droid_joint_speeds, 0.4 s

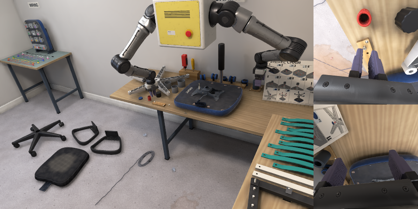R joints 16 60 -57 107 48 -67 -46, 337 -357 828, -1 0 -100, -100 -2 1, 90. L joints -47 25 3 106 23 -59 65, 74 383 722, 0 -1 -100, 86 -50 0, 16. Torso joints 485. Base. Camera -1225 -672 1640, 67 53 -52, 55 -82 -14

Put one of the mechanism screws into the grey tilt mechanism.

[0.00, 0.00, 0.00, 0.00, 0.00, 0.00, 0.00, 0.04, 0.21, -0.08, -0.10, -0.42, -0.04, 0.23, -0.10, 0.83, 0.000, 0.000, 0.000, 0.000]
